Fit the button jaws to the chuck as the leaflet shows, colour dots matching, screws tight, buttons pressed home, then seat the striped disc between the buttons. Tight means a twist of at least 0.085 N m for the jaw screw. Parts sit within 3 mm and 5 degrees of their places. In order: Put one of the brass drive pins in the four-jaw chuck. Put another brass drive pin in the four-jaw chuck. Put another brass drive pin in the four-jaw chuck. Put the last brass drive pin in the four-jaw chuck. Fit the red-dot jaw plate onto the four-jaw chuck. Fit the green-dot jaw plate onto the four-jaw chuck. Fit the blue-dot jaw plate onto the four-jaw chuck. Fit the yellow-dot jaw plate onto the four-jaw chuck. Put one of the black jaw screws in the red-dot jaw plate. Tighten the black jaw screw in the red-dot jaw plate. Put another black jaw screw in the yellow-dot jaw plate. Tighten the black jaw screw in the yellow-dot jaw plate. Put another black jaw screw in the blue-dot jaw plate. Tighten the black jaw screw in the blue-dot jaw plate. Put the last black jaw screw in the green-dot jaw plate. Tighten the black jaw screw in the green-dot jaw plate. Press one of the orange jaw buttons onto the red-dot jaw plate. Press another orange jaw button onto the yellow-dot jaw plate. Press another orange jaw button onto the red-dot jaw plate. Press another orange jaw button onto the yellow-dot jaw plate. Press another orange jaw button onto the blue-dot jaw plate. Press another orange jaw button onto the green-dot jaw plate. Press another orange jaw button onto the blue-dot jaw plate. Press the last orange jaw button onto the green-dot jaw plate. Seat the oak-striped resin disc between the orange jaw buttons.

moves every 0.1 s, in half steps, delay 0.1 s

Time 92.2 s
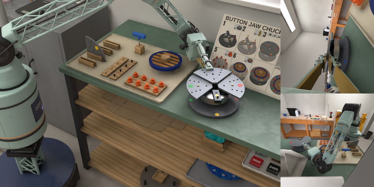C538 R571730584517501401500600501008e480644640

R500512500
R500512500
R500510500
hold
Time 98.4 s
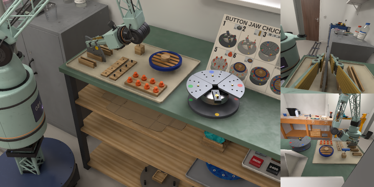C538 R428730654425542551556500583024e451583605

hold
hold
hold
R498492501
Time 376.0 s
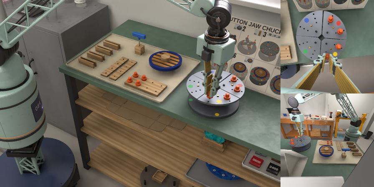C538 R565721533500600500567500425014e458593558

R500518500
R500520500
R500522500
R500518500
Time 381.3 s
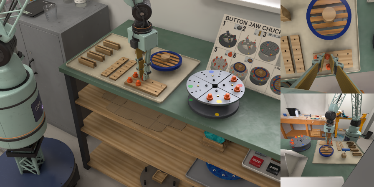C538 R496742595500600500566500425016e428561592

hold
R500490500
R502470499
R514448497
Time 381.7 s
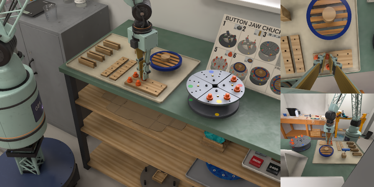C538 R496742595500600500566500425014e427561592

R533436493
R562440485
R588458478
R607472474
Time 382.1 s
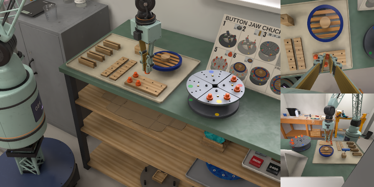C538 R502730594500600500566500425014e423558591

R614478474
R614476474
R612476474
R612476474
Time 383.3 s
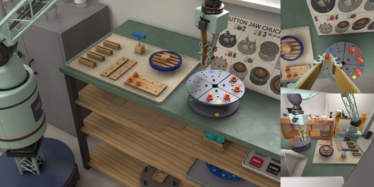C538 R569713579498600500566502425014e459591583

R564528484
R539542491
R518542496
R506526498
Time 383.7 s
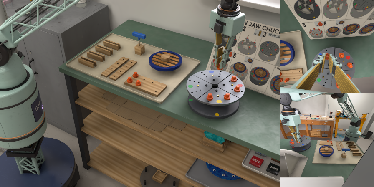C538 R583717576498600500566501425014e470605581

R500514500
hold
hold
hold
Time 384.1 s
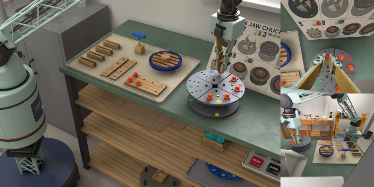C538 R584720576500600500566500425014e470605581

R499512503
R498520505
R499522504
R500518500
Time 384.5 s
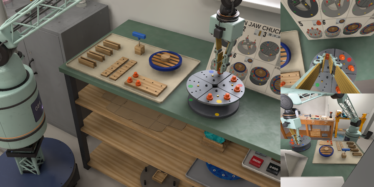C538 R583722576500600500566500425014e470605581

R500522500
R500524500
hold
hold
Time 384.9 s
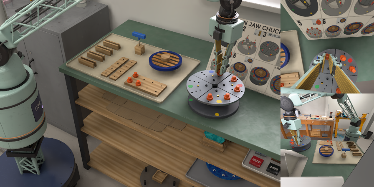C538 R583723576500600500566500425014e470605581

R500508500
R500498500
hold
R500496500
hold
hold
R500496500500500500512
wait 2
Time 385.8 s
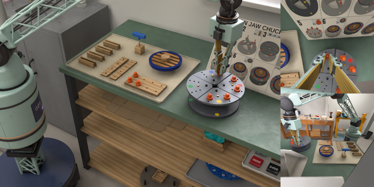C538 R583723576500600500566500425014e470605582

hold
R500502500
hold
R500490500
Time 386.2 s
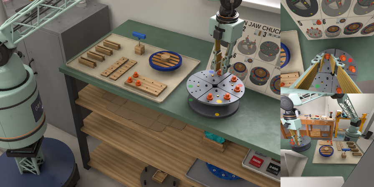C538 R583723576500600500566500425026e470605582

R500470500
R492450501
R475444502
R449458507
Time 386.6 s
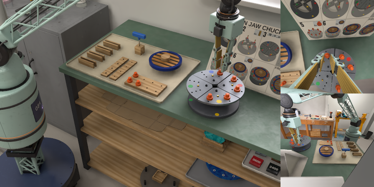C538 R583718576500600500566500425026e469603582

R423482510
R402506511
R389516511
R386518512
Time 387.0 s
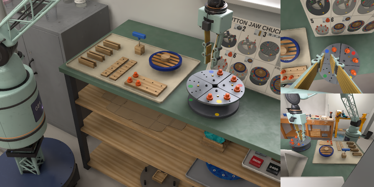C538 R569713578501600500566499425026e457588583

R386518514
R386518514499498504500
R386520512
R386520512
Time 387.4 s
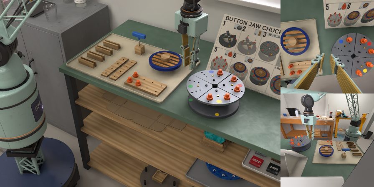C538 R545718580502600499566498425026e442573584

R388520511
R386520514
R386520514
R386518514
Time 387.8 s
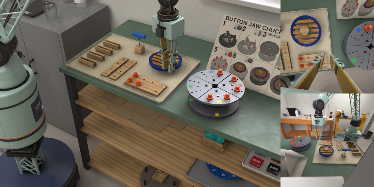C538 R522722582502600499566498425026e429562585

R388520511
R394526511
R408538510
R432552506
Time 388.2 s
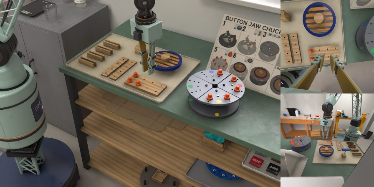C538 R499726584502600499567498425026e418555586

R463564502
R485564501
R496550501
R500528500
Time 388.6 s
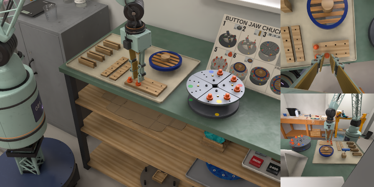C538 R489738585501600499567499425026e421557587

R500510500
hold
hold
R500500500500500500474
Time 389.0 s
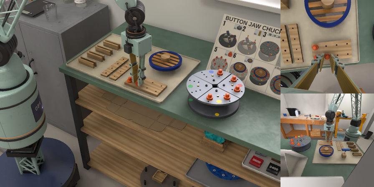C538 R489742585500600499567500425026e424559586

hold
hold
hold
hold
hold
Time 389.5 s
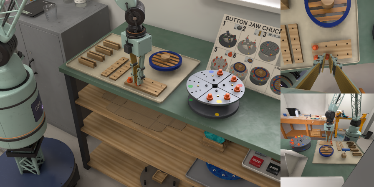C538 R489742585500600499567500425015e424559586

R500498500
R500480500
R503460497
R517440488
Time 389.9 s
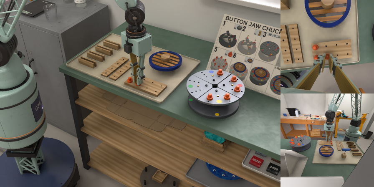C538 R489741585500600499567500425014e423558586

R540436476
R562446460
R582460449
R592470441
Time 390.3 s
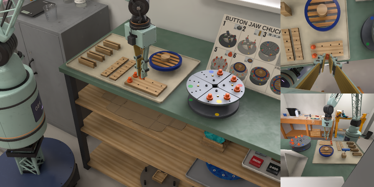C538 R496729581500600500567500425014e419555584

R596472440
R596472440
R594472440
R594472442
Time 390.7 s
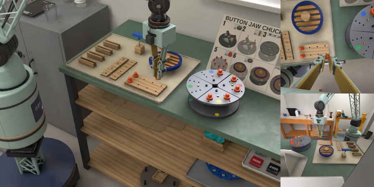C538 R515722569498600500567501425014e427561578

R596474440
R596474440
R594474440
R589478444
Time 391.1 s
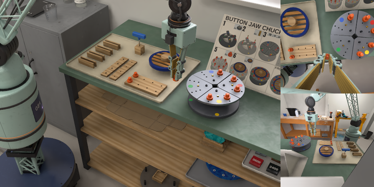C538 R534716557498600500567501425014e437569572

R579488452
R561512462
R542534475
R523542488
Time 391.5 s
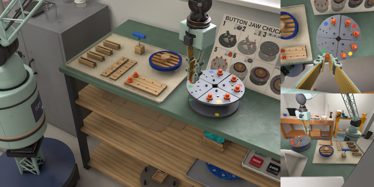C538 R550713547498600500567501425014e446578567

R509534497
R500520500
hold
hold
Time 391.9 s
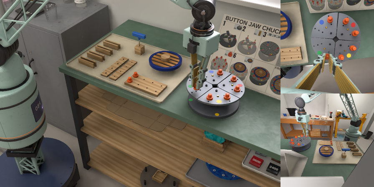C538 R553720546500600499567500425014e450582566

hold
R501510502
R501518502
R500522500
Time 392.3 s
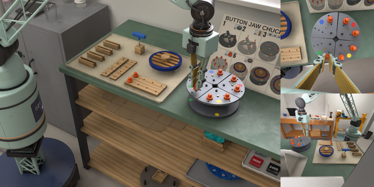C538 R553720546500600499567500425014e450582566

R500518500
R500520500
R500522500
hold
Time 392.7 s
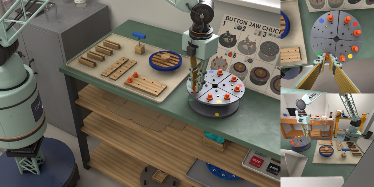C538 R553723546500600499567499425014e451583566

hold
R500506500
R500498500
R500496500
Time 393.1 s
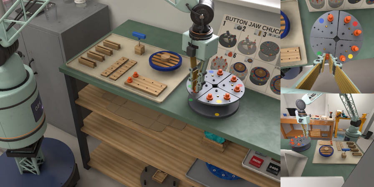C538 R553723546500600499567500425014e450583566

hold
hold
R500496500500500500512
hold
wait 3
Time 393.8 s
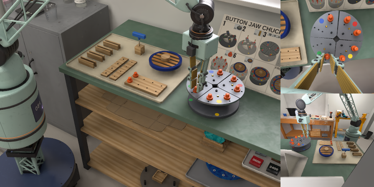C538 R553723546500600500567500425026e450583566

hold
R500490500
R500472500
R496454506
R486444513
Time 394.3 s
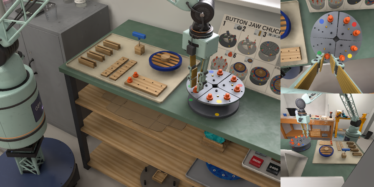C538 R553721546500600499567500425026e449582566

R467456528
R448480545
R432506560
R422516567
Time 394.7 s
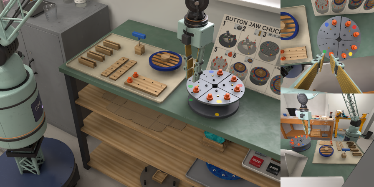C538 R547712551501600499567499425026e442574569

R419518570
R417520573
R417522571
R417520571
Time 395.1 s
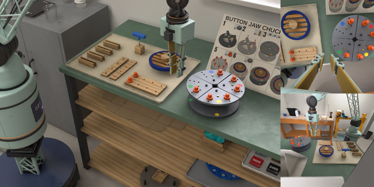C538 R530716565501600499567498425026e432565577

R419520570
R417520573
R419520572
R419522570
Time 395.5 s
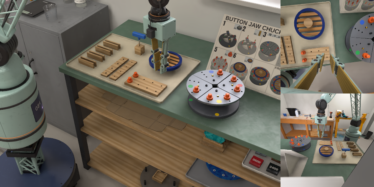C538 R513721579502600498567498425026e423558584

R419522570
R417522571
R425528566
R437540556
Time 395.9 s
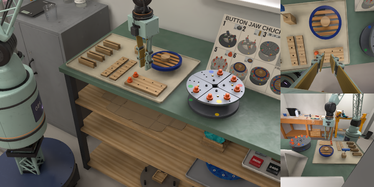C538 R496725594501600498567498425026e415553591

R457556540
R477566520
R494560508
R498546501
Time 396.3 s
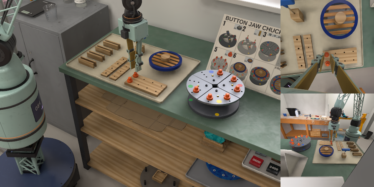C538 R486735602501600498567498425026e417555596

R498526501
hold
hold
hold
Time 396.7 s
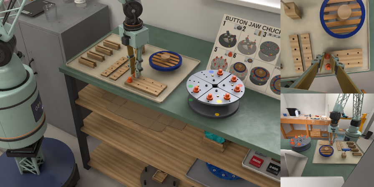C538 R486742602500600499567500425026e423558597

hold
R500500500502500499474
hold
hold
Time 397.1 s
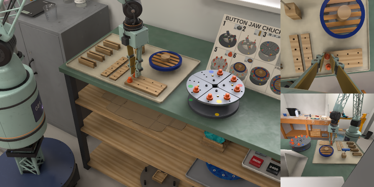C538 R486742602500600500567500425026e422558596

hold
hold
hold
R500498500
R502482499
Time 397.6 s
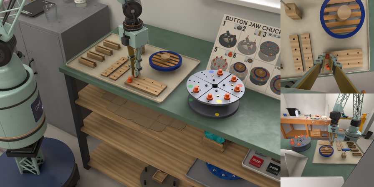C538 R486742602500600500567500425014e422558596

R504462499
R519442493
R540438486
R568448477
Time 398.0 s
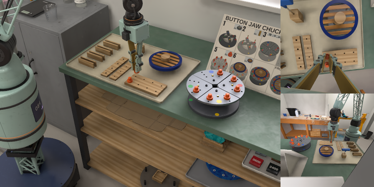C538 R488733602501600500567500425014e418555595

R589462469
R600474464
R603476462
R603476462
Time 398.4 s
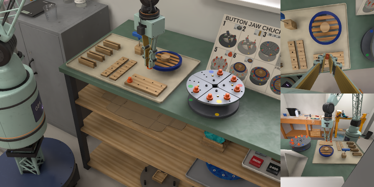C538 R506725596498600501567502425014e422557592

R604476464
R604478464
R605476462
R605476462
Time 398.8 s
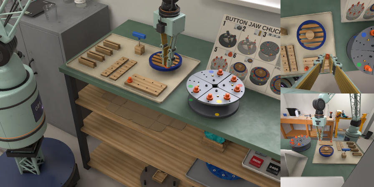C538 R527720589498600501567502425014e432564588

R606476463
R604478464
R601478463
R596484465
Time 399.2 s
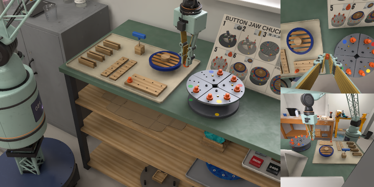C538 R548714582498600501567502425014e443574585

R587492470
R564516478
R543536485
R523544492
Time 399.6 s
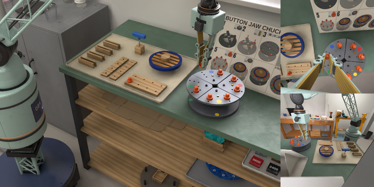C538 R563714577498600501567502425014e454585582

R509534497
R499520498
hold
hold
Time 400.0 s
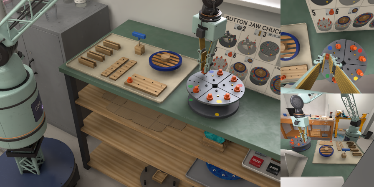C538 R565720576500600500567500425014e457588581

hold
R500508500
R500516500
R500520500
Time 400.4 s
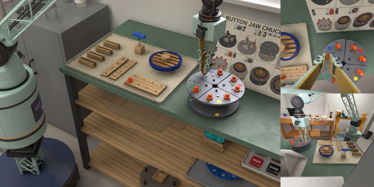C538 R565721576500600500567500425014e457588581

R500518500
R500520500
R500522500
hold
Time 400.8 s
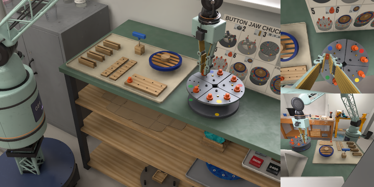C538 R565723576500600500567500425014e458589581

hold
R500506500
R500496500
hold
R500494500
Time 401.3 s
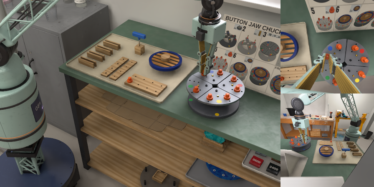C538 R565723576500600500567500425014e458589581

hold
hold
R500500500
hold
hold
hold
R500500500500500500512
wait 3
R500492500
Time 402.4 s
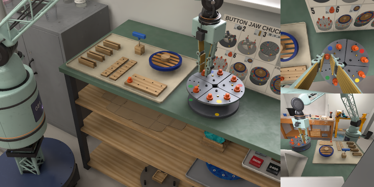C538 R565723576500600500567500425026e458589581

R500472500
R496452499
R482444504
R462452507
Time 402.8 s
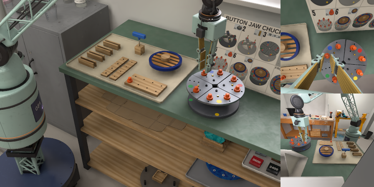C538 R565718576500600500567500425026e456587581

R437474513
R415498517
R402514521
R395520521
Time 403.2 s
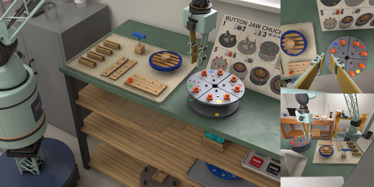C538 R553713578501600500567499425026e446577583

R393520520
R391520521
R393520522
R394520524
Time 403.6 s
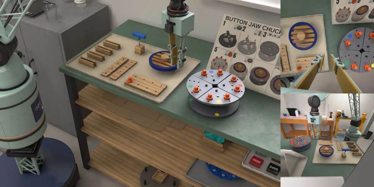C538 R532717582502600500567499425026e433565585

R393520522
R393520522
R393522520
R393522522
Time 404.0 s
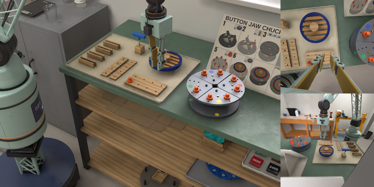C538 R510721586502600500567498425026e421557587

R391520523
R400524522
R415538517
R438552511
